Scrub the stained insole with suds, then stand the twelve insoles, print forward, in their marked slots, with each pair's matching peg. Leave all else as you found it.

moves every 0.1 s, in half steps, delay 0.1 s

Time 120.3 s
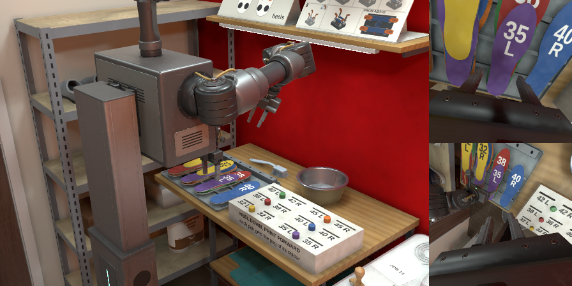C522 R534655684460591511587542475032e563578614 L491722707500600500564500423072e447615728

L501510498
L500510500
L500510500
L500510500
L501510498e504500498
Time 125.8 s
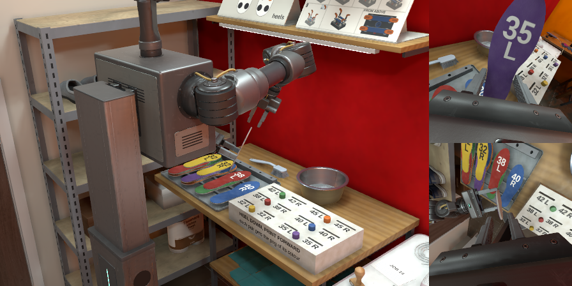C522 R534655684460591511587542475032e563578614 L519690691587542475476494403059e414622730

R497506500
R493514502
R488528503
R484538505
R481542506
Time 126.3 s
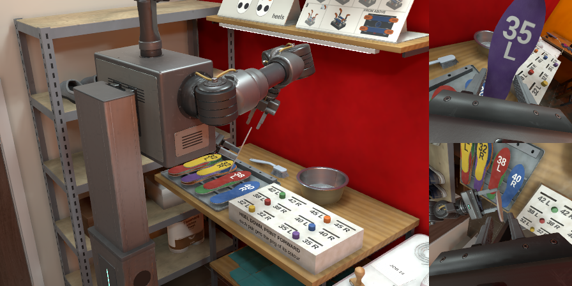C522 R533658685460591511587542476032e562580615 L520690691587542475476494403059e414622730

R481540506
R484530505
R490518503
R494510501
hold
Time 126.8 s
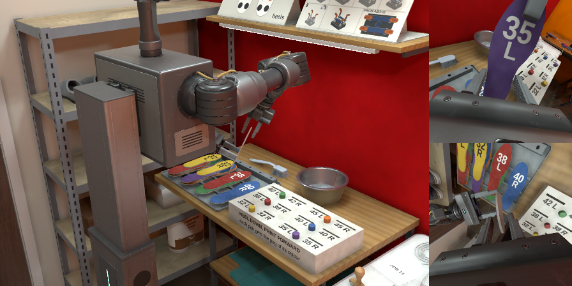C522 R529667686460591511587542476032e560586617 L520690691587542475476494403059e414622730

hold
R501500498500500500468
hold
hold
R500498500
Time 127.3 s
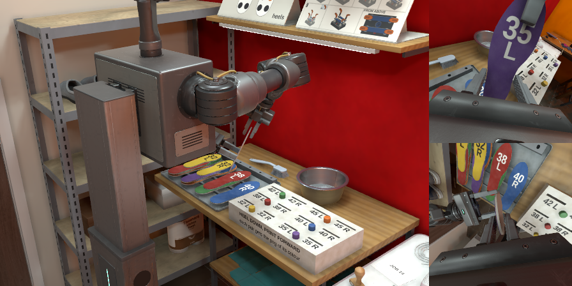C522 R529668686460591511587542475012e560586617 L520690691587542475476494403059e414622730

hold
hold
L500500500500500500518
hold
hold
hold
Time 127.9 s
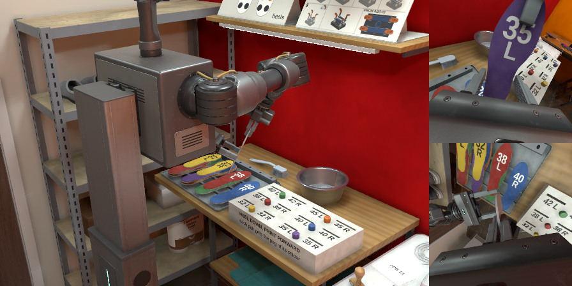C522 R529667686460591511587542475004e560586617 L520690691587542475476494403061e414622730

L498498499
L490496503
R500500497 L481492508500498503490
R504500488500496500500 L472494517500496507500e481476508
R508498476500492497500 L469498524499492512500
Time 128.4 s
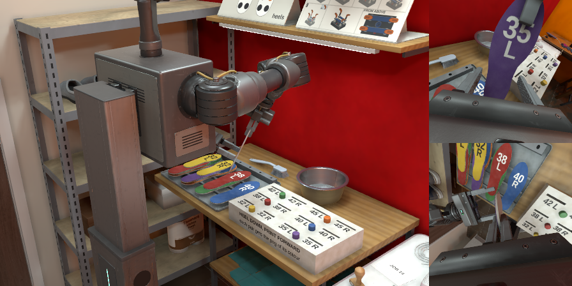C522 R529667686460591511587542476004e560586617 L518689692587542476476494403073e412621731

R518496456502488494500 L469508532498488519500
R522496437502482491500 L471516538498486526500
R529496417503476490500 L478522543497484530500
R533496405502472487500 L482526544496480532500
R537494400502472487500 L482528547495480534500
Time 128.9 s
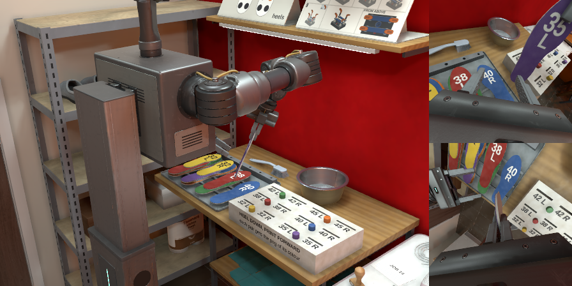C522 R533667673464593508592536488004e569583609 L510691701580558484488489401067e408614733

R537494398501470486500 L482528544496480535500
R537496398501470486500 L481528546496480535500
R535496399501470486500e537466438 L481528546498480533500
R538494399502470487500 L479526544498480533500
R538494399501470486500 L479526544496480535500e546476505
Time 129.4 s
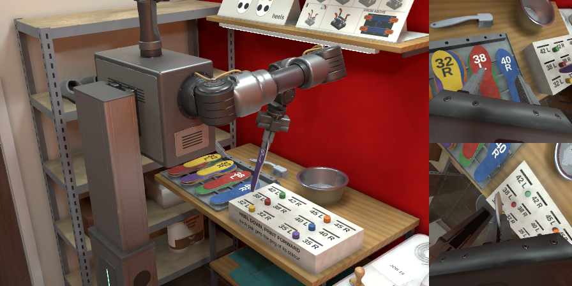C522 R543666646476597502596524515004e582576592 L505699713561579495511485402067e414608735

R538494399501470486500 L478526546496480535500e550480503
R537494400501470486500 L478528546498482533500e552482501
R537496400502470487500 L478528546498482533500
R536494402502470487500 L478526546496480532500
R534498408502472487500 L479524544495480534500
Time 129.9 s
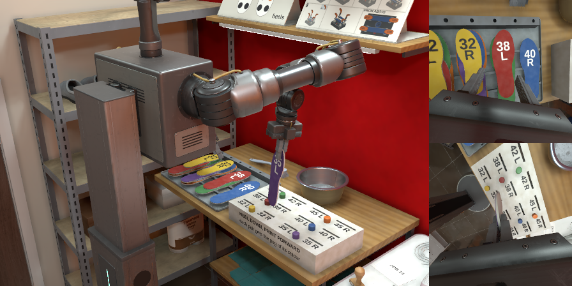C522 R553664620489599500591510541004e589569572 L499706725536593500532488406067e426603735

R530500420501476488500 L478524543496480535500
R522508437500482490500 L479530542499482532500
R517516458500488493500 L480534537497484528500
R510520477e504508485 L484534528496488522500
R503520490498498499500 L489534522498492516500
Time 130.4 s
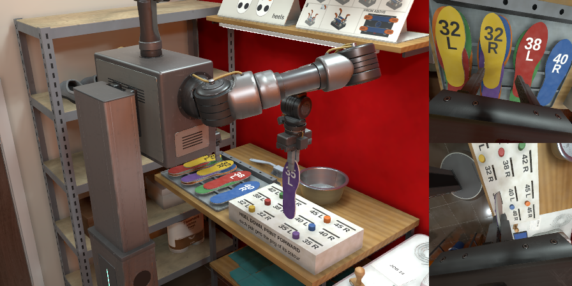C522 R560665601499600501581501558004e593569557 L494714736508600501551496414067e441605732

R500516497 L493530512501496508500
R498512499 L496522505502498504500
L500510500
R500500500 L500504500
hold
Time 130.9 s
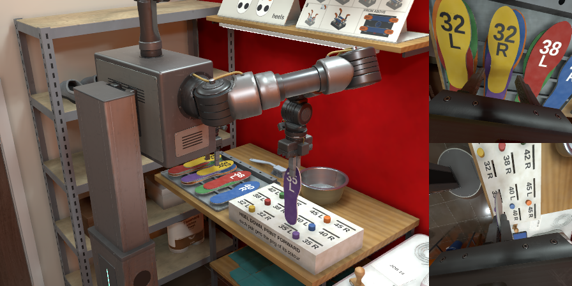C522 R561669599499600500581501559004e593571557 L492720740500600500554500416067e447610729

hold
hold
R500502500 L500502500
R502506501 L500506500
R502510501 L501508498
R500512500 L500510500
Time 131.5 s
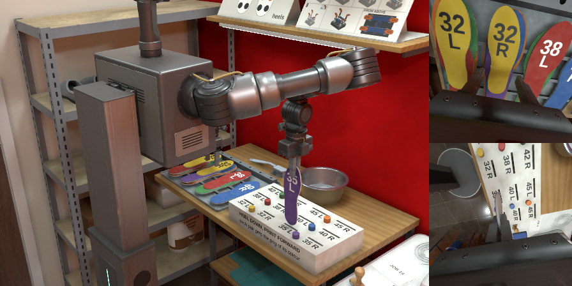C522 R561670599499600500581501559004e593571557 L492721740500600500554500416067e447610729

R500512500 L500510500
R500510500 L500510500
R500510500 L501510498
R500510500 L500510500
R500510500 L500510500
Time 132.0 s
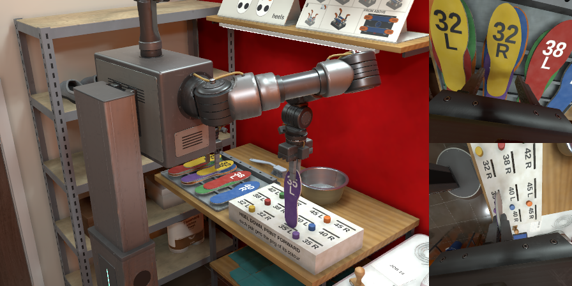C522 R561672600499600500581501559004e594574557 L492724740500600500554500416067e448612728

R500510500 L500510500
R500512500 L498510499
R500512500 L500510500
R498510499 L500510500
R498510499 L500510500
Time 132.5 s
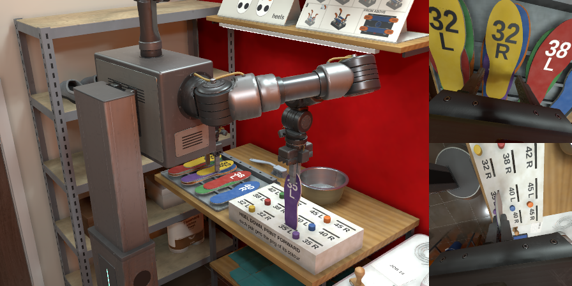C522 R561676600499600500581501559004e594576558 L492727739500600500554500416067e449614727

R500510500 L500510500
R500510500 L500510500
R500510500 L500508500
R500512500
R500512500 L500502500500500500480
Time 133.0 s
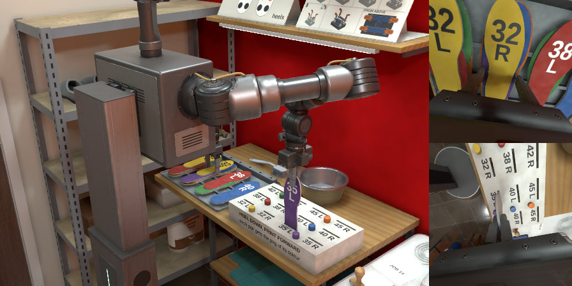C522 R561679600499600500581501559004e594579558 L492729740500600500554500416067e450616726

R500510500
R500510500
R500510500
R500508500501498498500
R500504500
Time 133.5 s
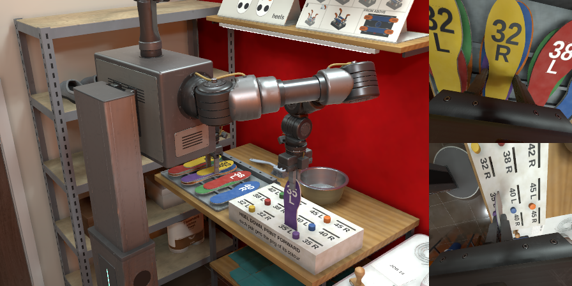C522 R561682600499600500581501559004e594581559 L492730740500600500554500416054e450617726

L498498499498500499490
hold
R500500500 L500500500500500500500
hold
hold
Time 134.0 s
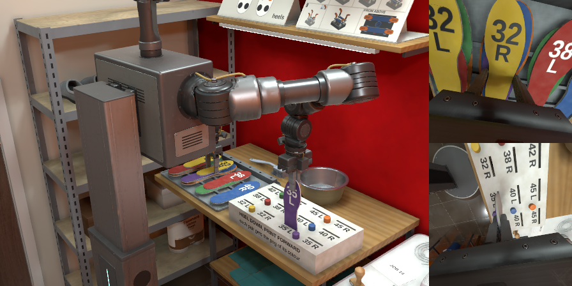C522 R561682600499600500580500560004e594582559 L492730739500600500554500416054e450616726

hold
R500506500500502500500 L500488500
R500514500 L501478498
R500522497 L505466494501502496500
R501526498 L509458484502506491500
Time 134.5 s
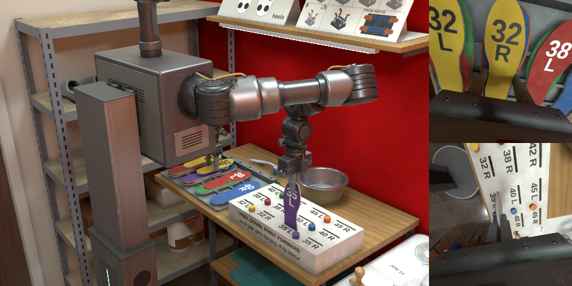C522 R561684600499600500581501559004e594583559 L492727739500600500554500416054e449615727

R500522500 L516452475502510484500
R497514500 L519454464503514480500
L525458456505518474500e453472520
R500502500500500500522 L530464450506522469500e454482515
L531466448504522468500e453490512
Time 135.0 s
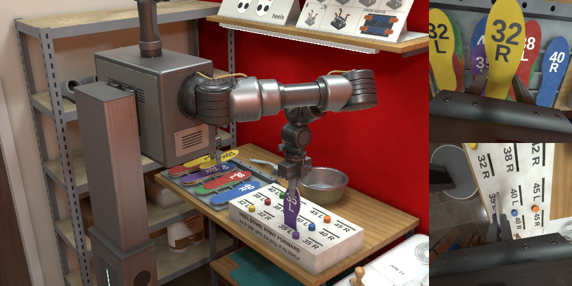C522 R561688600499600500581500559004e594587559 L498715731518598503543495410054e439607732

L531466446504522468500
R500490500 L530466447504522468500
R500478500 L530466447504522468500
R499464502 L529466452506522469500
R498452506500502503506e497458500 L528468453506522469500
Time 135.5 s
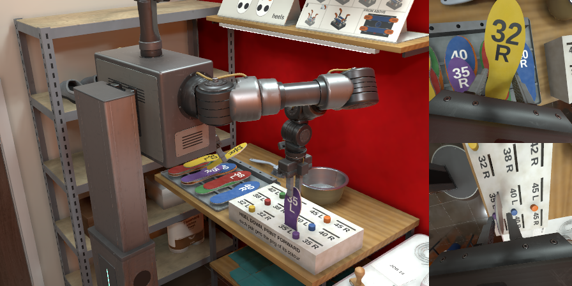C522 R561686600499600500581501559026e594585559 L505707718543590501523490403054e428606735

R494444518499506504500 L525470454504520468500
R489444534499512504500 L524470455504520468500
R481452558497518508500 L524470458505522466500
R477464575497522510500 L523470460505522466500
R473472590498526513500 L522472457504522468500
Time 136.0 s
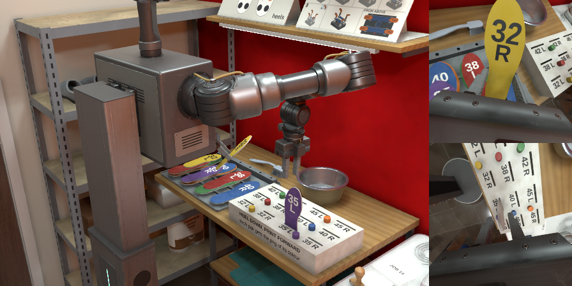C522 R558672609494600499586505550032e593575563 L512698705568573494499492400054e419610734

R471478596496528515500 L522470457506522469500e488522493
R470480597498528516500 L522470457506522469500e495520494
R471480596499528514500 L521470456506520469500
R471478598498530513500 L518474459504518471500
R471478598498530513500 L515476466504516475500
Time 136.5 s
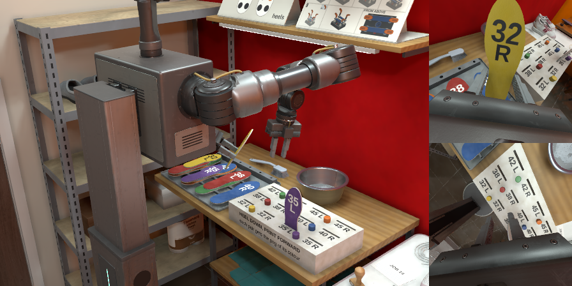C522 R551667632482598500594517529032e587574581 L518691695582554483480500402054e416616732

R470478600499530514500 L510482477503512482500
R471480598499528514500e466504559 L506490485501508488500
R471478598499528514500 L504494491
R470478600498530513500
R470478600498530513500
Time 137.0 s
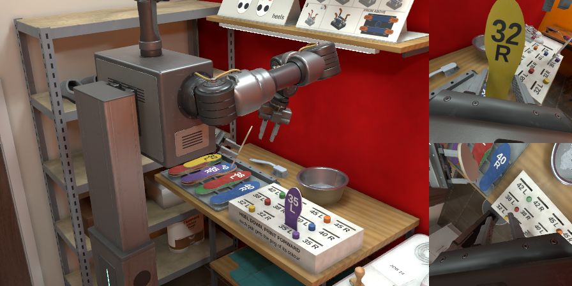C522 R543660661469595505595531500032e578575598 L520687689587542476471505404054e416620731

R473480597498528513500
R475482584499524512500
R480484570500520510500
R486488549500516507500
R492492531502510504500
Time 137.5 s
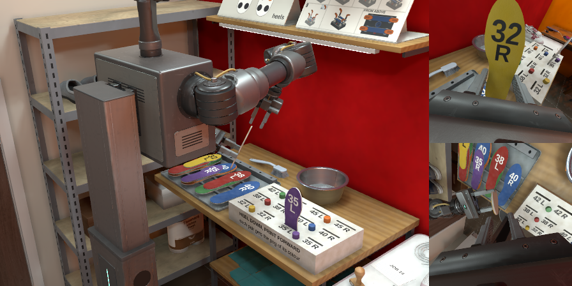C522 R536655683460591510588541478032e564578613 L520687689587542476471505404054e416620731

R496496515502504501500
hold
hold
hold
R497506500
R494512501
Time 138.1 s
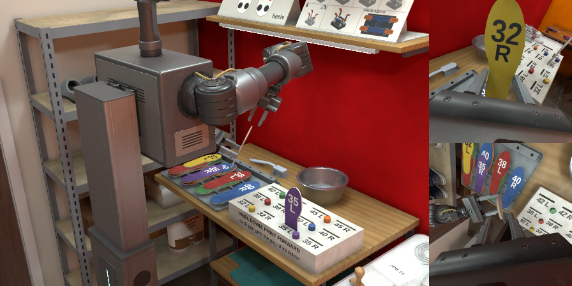C522 R535655686459591512587542476032e561578616 L520687689587542476471505404054e416620731

R492518501
R489524502
R485532504
R481538506
R482536504
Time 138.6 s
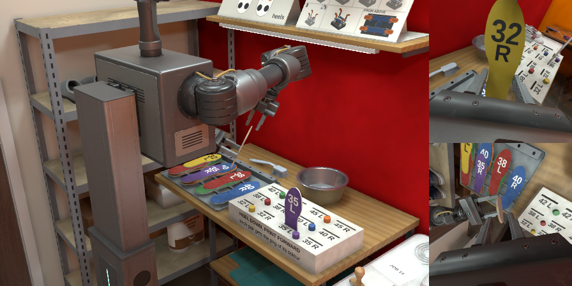C522 R533659687459591511587542476032e560582617 L520687689587542476471505404054e416620731

R486530505
R490520503
R493514500
R497506500
hold
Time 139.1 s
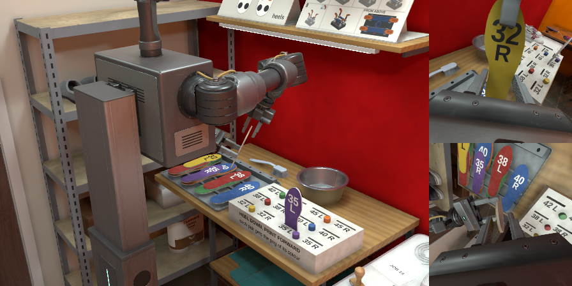C522 R529667688459591511587542476032e558587619 L520687689587542476471505404054e416620731

hold
hold
R501500498500500500468
hold
hold
R498500499
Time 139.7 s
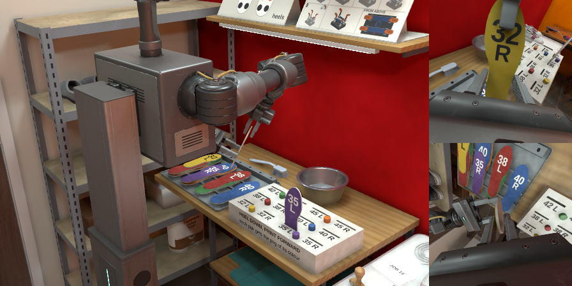C522 R529668688459591512587542476011e558587619 L520687689587542476471505404054e416620731

hold
hold
L500500500500500500518
hold
hold
hold
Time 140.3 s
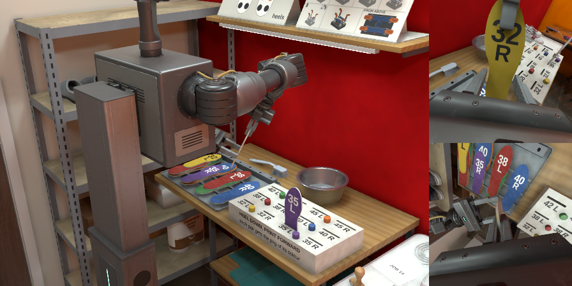C522 R529668688459591512587542476004e558587619 L520687689588542476471505404065e416620731

hold
hold
L494498501
L486494505
R501498496 L476492509499498504500
R502498487500496497500 L469496514498494509500
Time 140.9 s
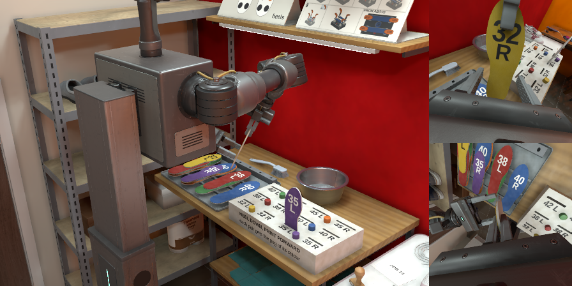C522 R529668688459591512587542476004e558587619 L519686689587542476471505404072e414619731

R506500469502488494500 L464502521498490513500
R508500453502482491500 L462510527497488520500
R514500438503476490500 L464518531496484525500
R516500425502470487500 L468526533494480528500e496470509
R515502416502468484500 L470530533494480531500e504474508
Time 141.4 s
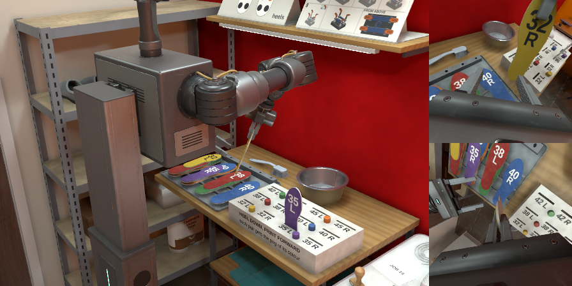C522 R531668679464593508592537487004e564584613 L510688696583554483480499402072e407614733

R516500415502468484500 L472530534494480531500e510476507
R517500418502468484500 L470528533496480529500
R518500416502466484500 L468528533496480532500
R515500416502466484500 L468528533496480532500
R517500418502468484500 L470528533496480529500
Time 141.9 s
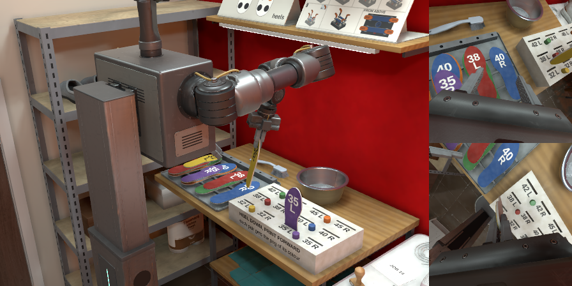C522 R536668655478598502596521520004e575578602 L501696705565576495502491400072e409607735

R518500416502466484500e522470464 L469530534494478531500
R518500416502466484500 L468530533494478531500
R516502422502468484500 L468528533496480529500
R515504426501472486500 L465528534494480531500
R514508438501476488500 L464528535496480532500
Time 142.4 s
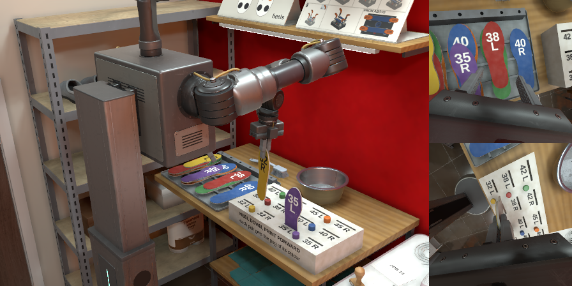C522 R540668633493600500587506548004e580572593 L492704714543590501524489404072e416603736

R510514453500480490500 L465530534496480532500
R507520468500486493500 L464530535494480531500
R504522485 L464528535494480531500e544494498
R501520496 L465528534496480529500
R500514500 L468532529497482528500
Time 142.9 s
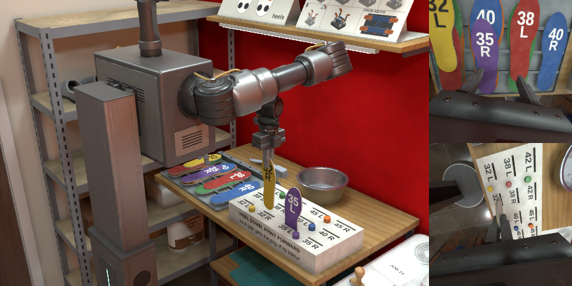C522 R542673624499600501581500559004e583573589 L483712724516599502544494410072e425602736

R500508500 L473534522498486523500
L481534516498490516500
L487532510497492510500
L494526505
L499516502
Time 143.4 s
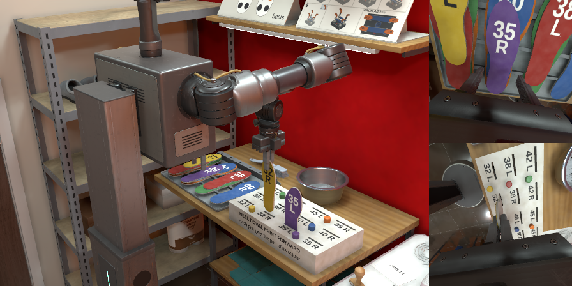C522 R542674624499600501581500559004e583575589 L477721729500600500554499416072e434606734

L500506500
hold
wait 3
R501502498 L501502498
R501506498 L501508498502500501500
R503510500 L501510498
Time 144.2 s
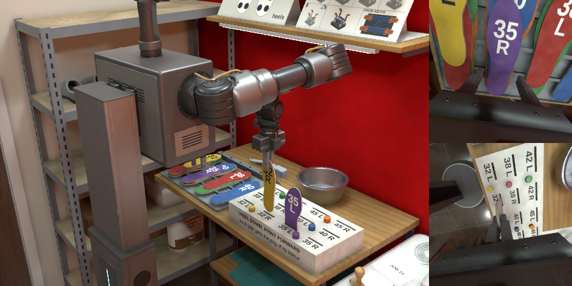C522 R542674624499600501581500559004e583575589 L477722729500600500554500416072e435608733

R503512500 L498512499
R501512498 L498512499
R500510500 L500512500
R500510500 L500510500
R500510500 L500510500
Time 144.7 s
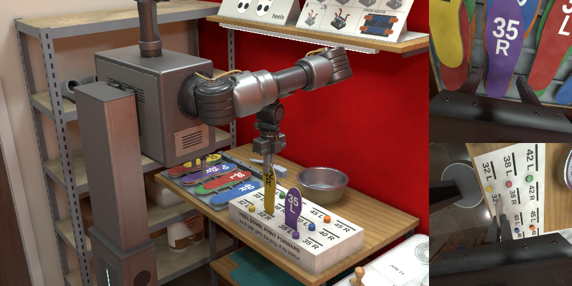C522 R543677624499600501581500559004e583577589 L477725728500600500554500416072e436610732

R500512500 L500512500
R500512500 L500512497
R501510498 L500512497
R500510497 L500510500
R498510499 L500510500
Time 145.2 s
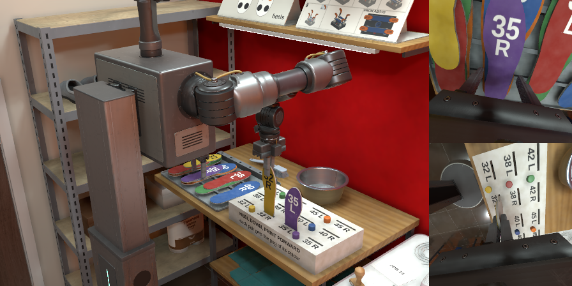C522 R543680624499600501581500559004e583580589 L477728728500600500554500416072e437612731

R500510500 L500512500
R500510500 L500510500
R500510500
R500510500 L500500500500500500481
R500510500
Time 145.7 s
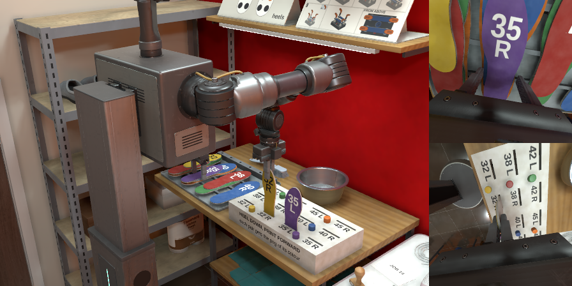C522 R543683624499600501581500559004e583582590 L477731728500600500554500416072e437614731

R500512500e495504506
R500512500 Le500498500
R498510499
R500498500
L498502499500500500491
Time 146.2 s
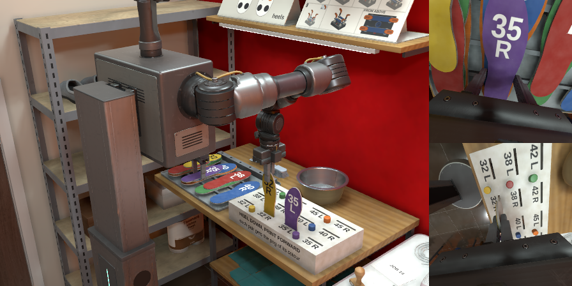C522 R543686624499600501581500559004e583584590 L477731728500600500554500416059e437614731

hold
hold
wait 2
R500498500
R500496497
hold
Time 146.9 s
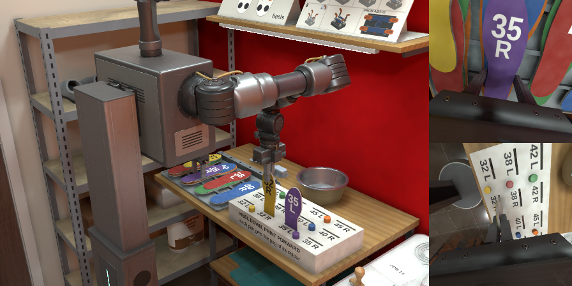C522 R543685624499600501581500559004e583583590 L477731728500600500554501416059e437614731

hold
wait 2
R500504500
R500508500
R500510500
R500508500
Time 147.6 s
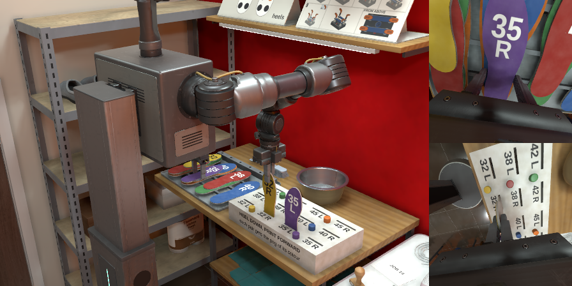C522 R543686623499600501581500559004e583584590 L477731728500600500554501416059e437614731

hold
L500500500
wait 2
R500506500 L500490500
R500512500 L501478498
R498520499 L506466495501504496500
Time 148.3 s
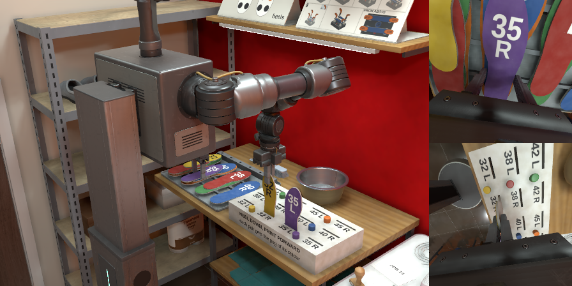C522 R543687623499600501581500559004e583585590 L477730728500600500554501416059e437613731

R498526499 L513458490502506491500
R498524499 L524454481502510484500
R500516500 L532456474504514478500
L538462466505518474500
R501502498500498500522 L540468463504520471500
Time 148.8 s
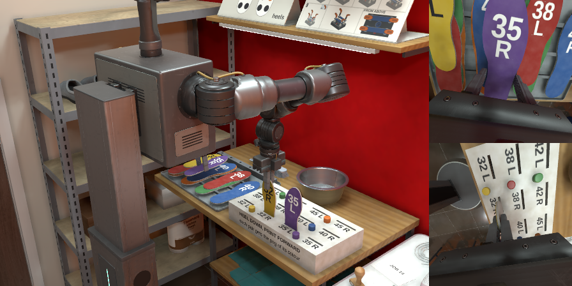C522 R543693623499600501581500559004e583590591 L483719724513599503546496411059e431607734

L544468461506522469500
R500498500 L544468461506522469500
R500490500 L544468461504522468500
R500478500 L542470461504522468500e472504501
R499462502500502500500 L540470463504522468500
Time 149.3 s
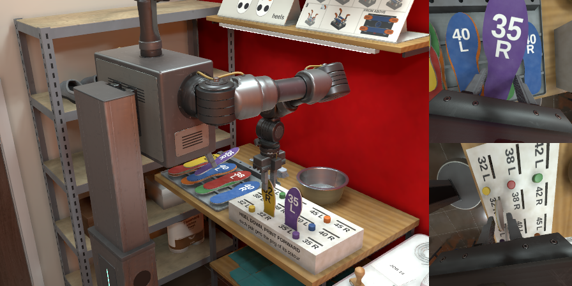C522 R543692623499600501580500559026e583589590 L493711714537593502527491404059e423607735

R499448504500504500506 L540468463504522468500
R498442516499508502500 L539470464504522468500
R496442532498512506500 L538472463504522468500
R493450550497518510500 L535472466505520466500
R491458563498524513500 L535470466505520466500
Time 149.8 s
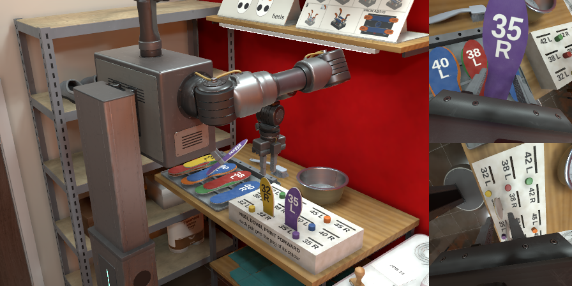C522 R542678628496600500584503553032e583579590 L505702704564577495503491400059e417610734

R491464573496530515500 L534470465506522469500
R490468577497532518500e478490529 L535472464506522469500
R489470579497532518500 L535472464504522468500e503522492
R489470582498532516500 L534470465504522468500
R489470582498534516500 L528472469504520471500
